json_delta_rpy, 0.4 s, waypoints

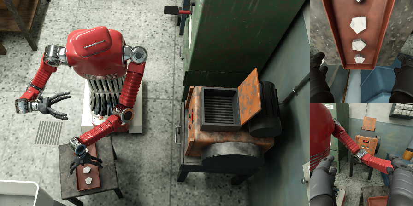R 383 -162 830, -3 100 -7, 99 4 16, 126, tips 18 -74 147, 18 74 147, -18 74 147, -18 -74 147. L 666 -83 543, 30 6 -95, -18 98 0, 126, tips 18 90 136, 18 -91 136, -18 -90 136, -18 90 136. Camera 1103 292 2332, -44 2 -90, 2 100 1

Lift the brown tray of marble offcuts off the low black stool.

{"right": {"position": {"x": -0.1, "y": 0.2, "z": -0.1}}, "left": {"position": {"x": 6.7, "y": -8.8, "z": -57.7}, "rotation": {"roll": -0.2, "pitch": -0.2, "yaw": -0.1}, "thumb": {"thumb_x": 0.0, "thumb_y": -3.1, "thumb_z": 2.6}, "index": {"index_x": 0.0, "index_y": 5.5, "index_z": 3.0}, "middle": {"middle_x": 0.0, "middle_y": 3.0, "middle_z": 2.3}, "ring": {"ring_x": 0.0, "ring_y": -5.3, "ring_z": 3.2}}}
